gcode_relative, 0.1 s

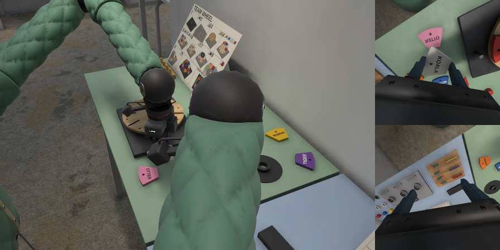R 598 -268 287, 0 0 -100, 11 99 0, 110. L 582 136 94, 0 -1 -100, 51 86 -1, 56. Base. Camera 474 -559 706, 20 77 -60, 97 -26 -1

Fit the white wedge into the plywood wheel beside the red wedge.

T2 G91 G1 X7.7 Y18.4 Z0.8 A0.0 B0.0 C8.5 S46.5
